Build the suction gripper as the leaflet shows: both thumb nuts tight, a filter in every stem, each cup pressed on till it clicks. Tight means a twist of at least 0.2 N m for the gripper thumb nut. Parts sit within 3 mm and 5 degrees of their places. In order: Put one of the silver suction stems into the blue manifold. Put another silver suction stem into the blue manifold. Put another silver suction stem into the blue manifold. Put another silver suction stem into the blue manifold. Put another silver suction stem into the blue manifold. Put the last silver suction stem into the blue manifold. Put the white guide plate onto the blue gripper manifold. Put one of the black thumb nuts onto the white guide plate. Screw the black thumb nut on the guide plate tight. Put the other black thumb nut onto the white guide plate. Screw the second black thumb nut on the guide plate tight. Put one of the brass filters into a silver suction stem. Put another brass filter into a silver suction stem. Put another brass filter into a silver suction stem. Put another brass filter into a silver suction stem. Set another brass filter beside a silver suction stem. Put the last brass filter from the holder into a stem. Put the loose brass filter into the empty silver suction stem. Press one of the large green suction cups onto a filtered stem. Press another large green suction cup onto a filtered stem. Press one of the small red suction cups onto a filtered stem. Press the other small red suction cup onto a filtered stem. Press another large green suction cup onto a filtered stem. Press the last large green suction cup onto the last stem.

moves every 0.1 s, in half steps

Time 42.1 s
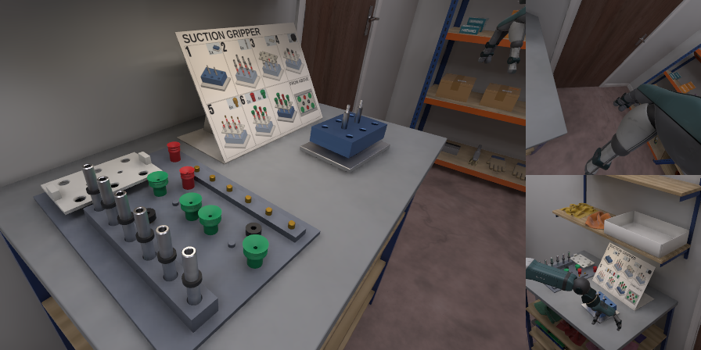C532 R645535449500600500504500600096t515488623i521606624m504606625e644474332

hold
B505500506
B516500520
R496502501 B531501539
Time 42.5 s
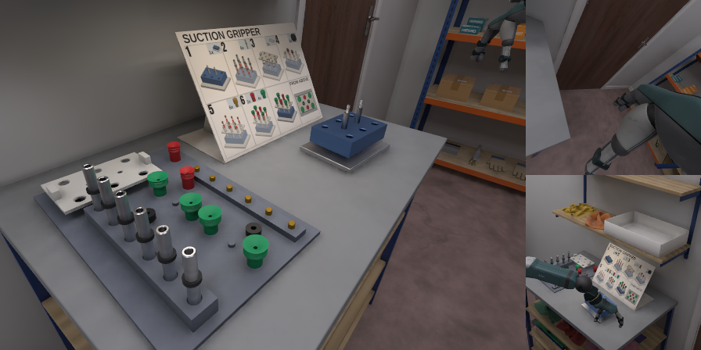C532 R638535452500600500501500600096t515488623i521606624m504606625e642474334

B544502554
R497502503 B551503562
R498500501 B551503562
B544502554
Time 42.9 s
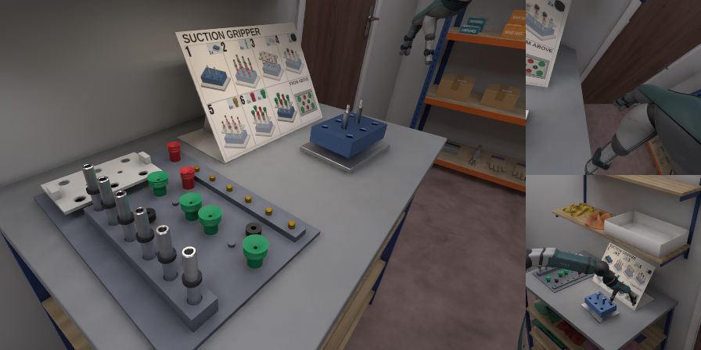C532 R595535464500600500483500599096t515488623i521606624m504606625e621474348

R501498498 B532501539
B516501519
R504498499
R506498498
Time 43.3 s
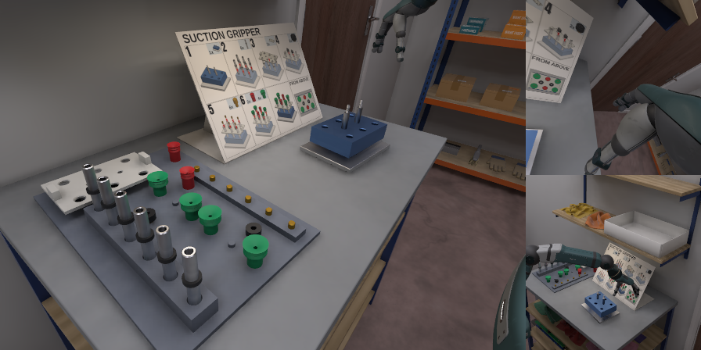C532 R583535466500600500478500598096t515488623i521606624m504606625e612474353

hold
R498500501
hold
hold
hold
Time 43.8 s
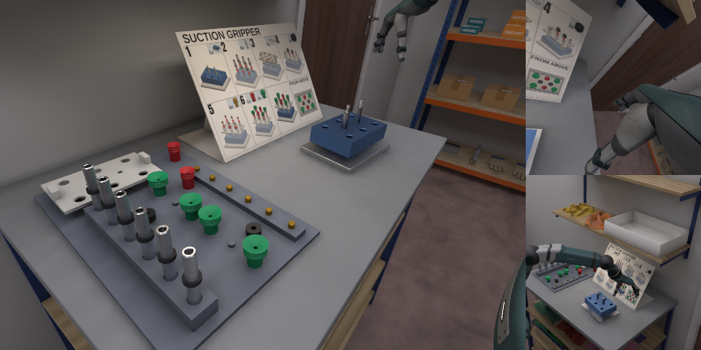C532 R583535466500600500478500598096t515488623i521606624m504606625e612474352

B500500500
Ri501500500
Rm501500500
Ri502500500m502500500
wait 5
R492500486500498500500t500509501i501488501m500491500
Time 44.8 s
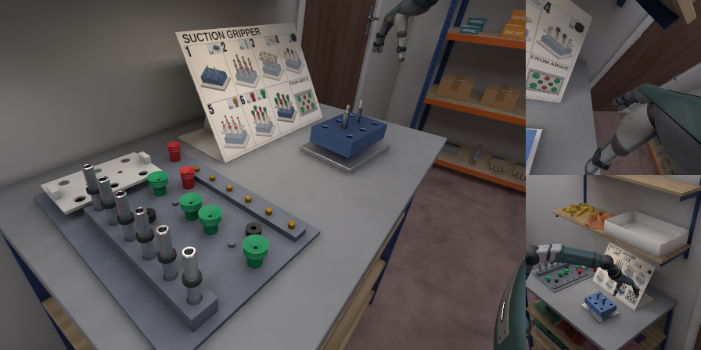C532 R583535466500600500478500598096t515488623i523606624m506606625e612474352

R481502468500496500500t500511501i501485501m500488500
R467502447500492500500t500514501i500487500m500488500
R458506433500488500500t500512500i500489500m500488500
R448510419500486500500t500512500i500488500m500488500
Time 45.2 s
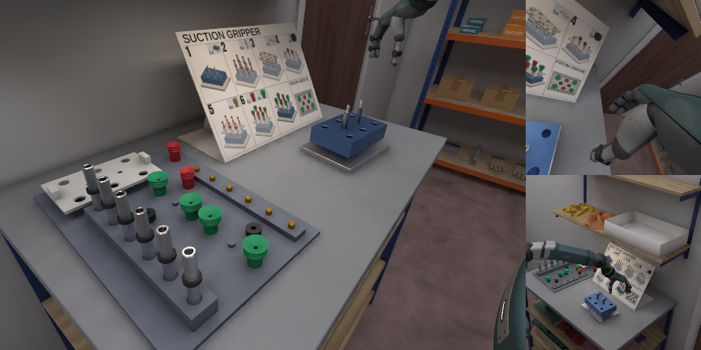C532 R576536454500600501472500596069t515504624i524587625m506590625e612471345

R441512408500484500500t500512500i500487500m500488500
R438512403498482501500t500512500i500488500m501488500
R437512401498482501500t500511500i500493500m501488500
R438512403498480501500t500510500i500495500m500490500
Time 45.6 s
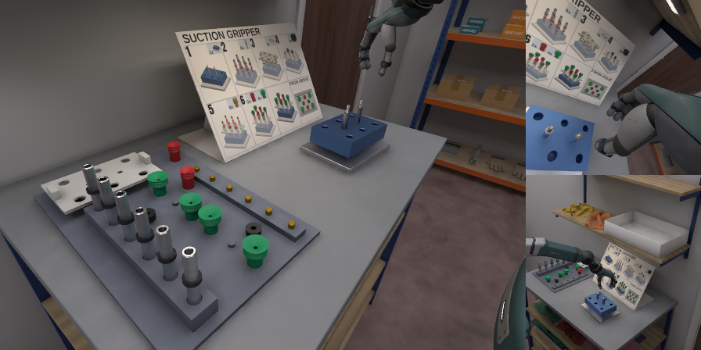C532 R564539435500600501460499592041t515518624i524574625m507575625e613467332

R435514402498478501500t500502500i500496500m500495500
R435514402498478501500t500503500m500497500
R435512402498478501500
R435510402498476501500t500508498i500496499m500495498
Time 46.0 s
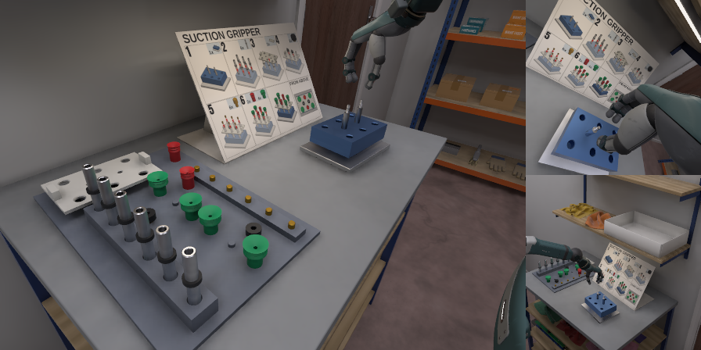C532 R552542415500600501446500584034t515522624i524570625m507571625e616465322

R433512400498474501500t500502500i500499500m500498500
R433512400498474501500i500501500m500501500
R433512400498474501500
R432512398498472501500
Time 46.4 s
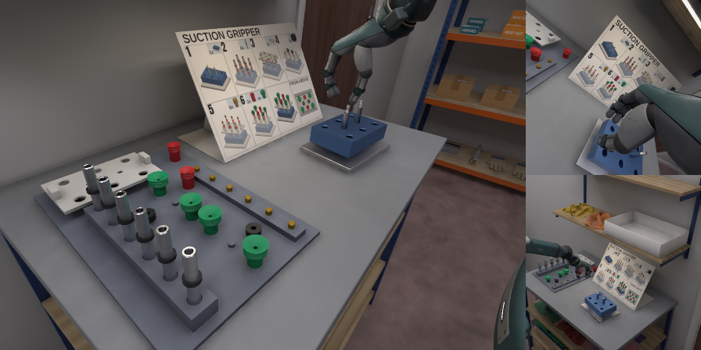C532 R540544396501600500431500573032t515523624i524570625m507571625e619465316

R432512398498472501500
R434512398499472502500
R434514398498472501500
R434512398498470501500
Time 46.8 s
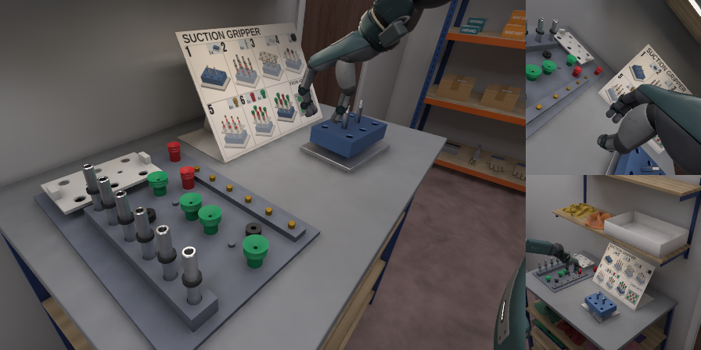C532 R528547376501600500418500557032t515523624i524571625m507571625e621465314

R432514396498470501500
R433514394499470502500
R434514396498470501500
R434512396498472501500
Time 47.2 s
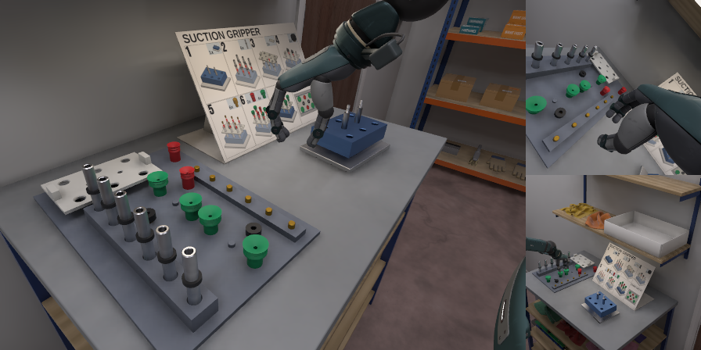C532 R515550356501600501408500539033t515523624i524571625m507571625e619465315

R434510396498472501500
R436512395499472502500
R435510393499474502500
R435512393498474501500
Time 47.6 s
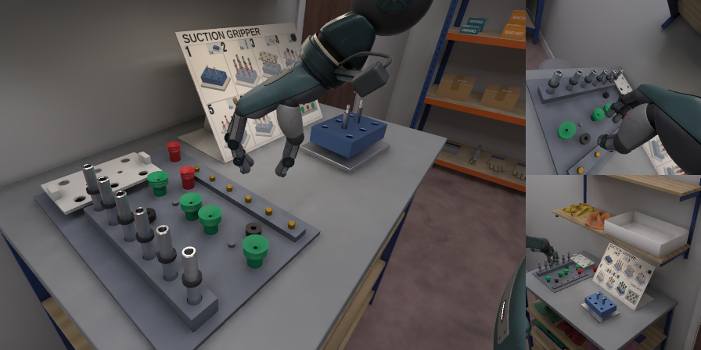C532 R503552336500600500402500521033t515523624i524571625m507571625e612465316

R436510395498474501500
R439512399498476501500
R442512402499478502500
R449512414499482502500
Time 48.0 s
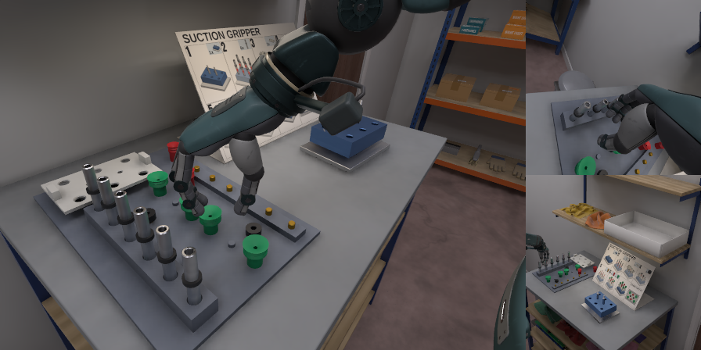C532 R491555317500600501400500504033t515523624i524571625m507571625e602467316

R458510431498486501500
R472510450498492501500
R482510466498494501500
R491506482
